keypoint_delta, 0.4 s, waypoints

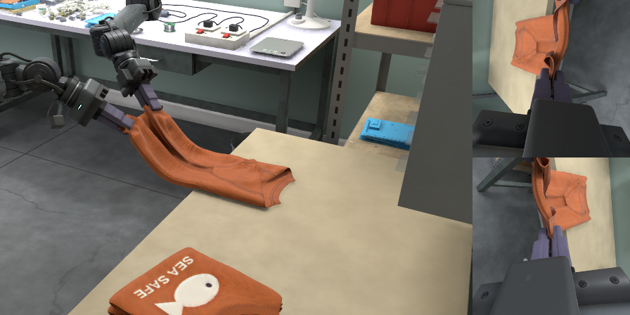R -233 510 1085, 82 56 4, 56 -79 -25, 7. L -185 510 1190, 52 57 -64, -56 79 25, 8. Base. Camera 1366, 2 47 88, 100 -4 0

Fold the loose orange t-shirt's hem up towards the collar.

R534459485471526515483526509 L534459486470527511482527505 B500501500
